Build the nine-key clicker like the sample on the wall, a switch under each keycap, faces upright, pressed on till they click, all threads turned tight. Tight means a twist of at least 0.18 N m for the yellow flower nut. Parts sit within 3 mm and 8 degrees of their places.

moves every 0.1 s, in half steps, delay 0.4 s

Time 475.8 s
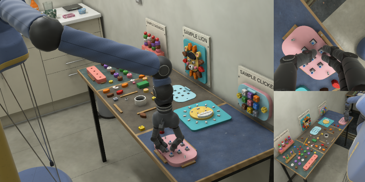C527 R507720556500600500406500534008t500484675i515515677m485515677e409583546

R481474577500476500500e507498503
R473490609499466502500e515502510
R472496624500460500500e523498513
R470498625502458501500e527500517
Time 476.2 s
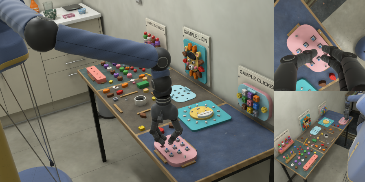C527 R506711560501600500404500529012t500482676i515516678m485517678e406582543

R470498623502460501500e538498523
R472498624502462501500e544496528
R469498624502460501500e547498531
R469496621502460501500e548500533
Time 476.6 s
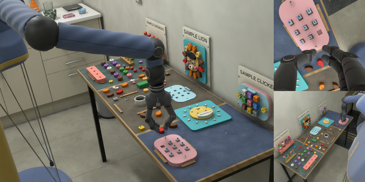C527 R500710586501600500400501501013t500481677i515517678m485517678e408582545

R470496623502460501500e549500538
R470496623502462501500e557496544
R470498623502460501500e561496549
R470498620502460501500
